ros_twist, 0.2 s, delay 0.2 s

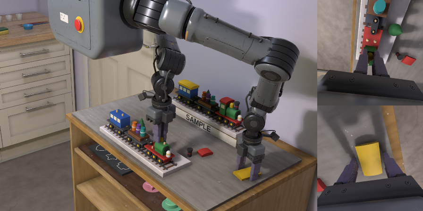R 377 -363 26, 0 0 -100, -20 -98 0, 64. L 170 -125 121, 0 0 -100, 100 0 0, 16. Base. Camera -677 -1137 871, 58 70 -43, 78 -62 4

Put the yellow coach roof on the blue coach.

right_twist: {linear: {x: 0.000, y: 0.000, z: 0.000}, angular: {x: 0.00, y: 0.00, z: 0.00}}
right_gripper: {position: 0.043}
left_twist: {linear: {x: 0.000, y: 0.000, z: 0.000}, angular: {x: 0.00, y: 0.00, z: 0.00}}
left_gripper: {position: 0.031}
cmd_vel: {linear: {x: 0.000, y: 0.000}, angular: {z: 0.00}}
